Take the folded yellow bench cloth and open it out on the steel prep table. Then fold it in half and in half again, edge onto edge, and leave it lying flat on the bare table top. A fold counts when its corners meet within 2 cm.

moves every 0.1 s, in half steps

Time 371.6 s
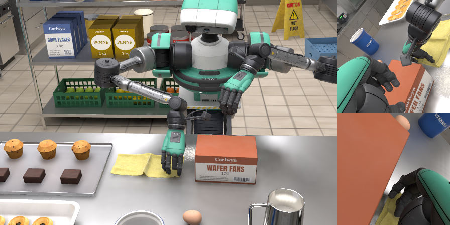C529 R502716539497600502487502401042t511498624i521570625m505540610r487571622l473573609e436655610 L548671561490599491572514568026t515474624i521433625m504432625r487432622l473430609e646658606

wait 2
Rt500499500
Rt500499500
hold
Rt500499500
R500500500
R500494500
R502484500
R502474500e504484499
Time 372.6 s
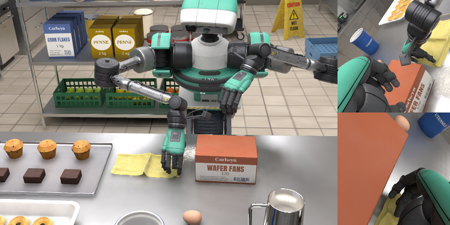C529 R502715539497600502487502401045t511496624i521571625m505540610r487571622l473573609e436655610 L548671561490599491572514568026t515474624i521433625m504432625r487432622l473430609e646658606

R498468500
R486470501
R486482501
hold
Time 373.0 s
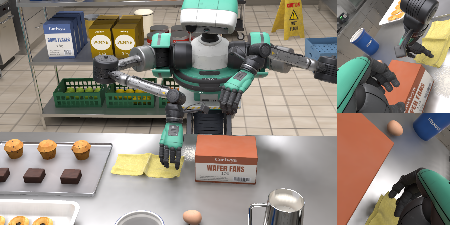C529 R500709539497600502487502401045t511495624i521571625m505540610r487571622l473573609e435652612 L548671561490599491572514568026t515474624i521433625m504432625r487432622l473430609e646658607

hold
R494496501500492500500t504500500m500507505r500498499l500499500
R487492505500482498500t504506500i500497500m499527515r500497499l500497500
R482488509500472498500t504511500r500497500
